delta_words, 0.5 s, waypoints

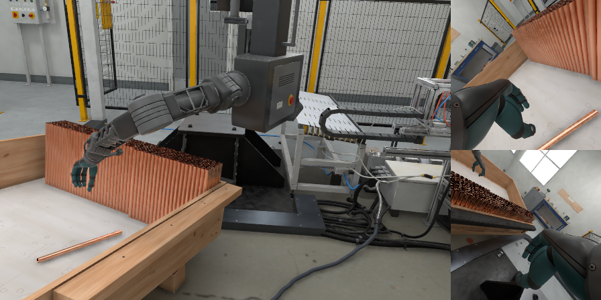R -37 495 1926, -23 97 11, -95 -20 -25, 36, tips 15 22 124, 21 72 125, 4 73 125, -12 72 122. L -509 642 1147, -11 98 -15, 75 -2 -66, 36, tips 15 -22 125, 21 -72 125, 4 -72 125, -13 -73 122. Base. Camera 1145, 2 38 93, 100 -4 0

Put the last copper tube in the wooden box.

R right 0 open 1t500500500i500501500m500500499r500500500 L right 1 up 16 away 2 tipaway 0 close 1t499500500i500499500 B500500500
